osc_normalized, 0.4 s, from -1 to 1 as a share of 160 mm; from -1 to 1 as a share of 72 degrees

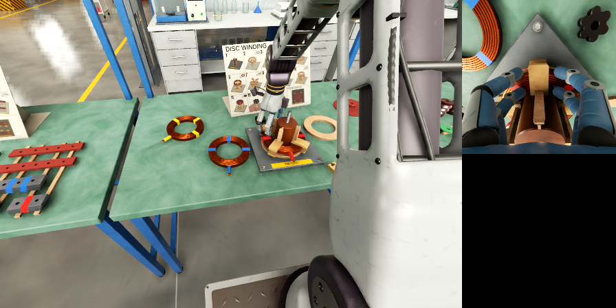R 847 -68 917, 0 0 -100, 70 -71 0, 47, tips 18 -32 147, 18 31 146, -18 31 146, -18 -31 146. Base. Camera 294 176 1374, 68 -12 -72, -17 -99 0

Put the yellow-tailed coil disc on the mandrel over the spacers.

[0.027, 0.027, 0.067, 0.000, 0.000, 0.000, 0.03, 0.000, -0.026, 0.000, 0.000, 0.018, 0.001, 0.000, 0.016, 0.001, 0.000, -0.017, 0.001, 0.000, 0.000, 0.000]
